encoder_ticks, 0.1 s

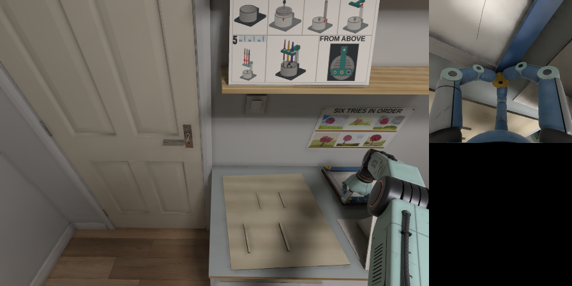R joints 35 72 40 3 63 145, 556 -409 36, 0 -1 -100, -100 2 0, 18, tips 0 -17 130, 16 4 130, -14 11 130. Torso joints 307. Base. Camera 56 210 771, 78 1 -63, 1 -100 0
2450,2864,2507,2084,2765,3695,18,0,-17,130,16,4,130,-14,11,130,307,0,0,2048

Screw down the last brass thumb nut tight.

2448,2857,2522,2083,2756,3699,3,0,-10,126,1,3,120,-3,2,123,307,0,0,2048
